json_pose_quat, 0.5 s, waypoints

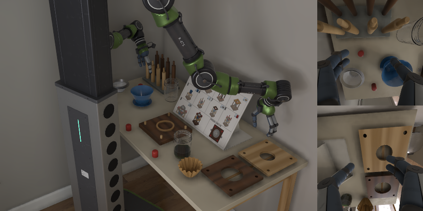R 416 -567 134, -2 -2 -100, -30 -95 2, 74, tips 0 -46 146, 12 45 147, -12 45 147. L 560 239 155, 12 -9 -99, -44 -90 3, 96, tips 0 57 146, 12 -56 147, -12 -56 147. Base. Camera -1065 -1110 1170, 68 52 -52, 61 -79 0
{"right": {"position": [0.416, -0.567, 0.134], "rotation": [0.010, 0.989, -0.150, -0.009], "gripper": 0.074, "thumb": [0.000, -0.046, 0.146], "index": [0.012, 0.045, 0.147], "middle": [-0.012, 0.045, 0.147]}, "left": {"position": [0.560, 0.239, 0.155], "rotation": [0.033, 0.971, -0.225, 0.068], "gripper": 0.096, "thumb": [0.000, 0.057, 0.146], "index": [0.012, -0.056, 0.147], "middle": [-0.012, -0.056, 0.147]}, "base": [0.000, 0.000, 0.000]}

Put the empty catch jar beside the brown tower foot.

{"right": {"position": [0.416, -0.567, 0.100]}, "left": {"position": [0.560, 0.238, 0.121], "rotation": [0.034, 0.972, -0.225, 0.066], "thumb": [0.000, 0.056, 0.146], "index": [0.012, -0.057, 0.147], "middle": [-0.012, -0.057, 0.147]}}
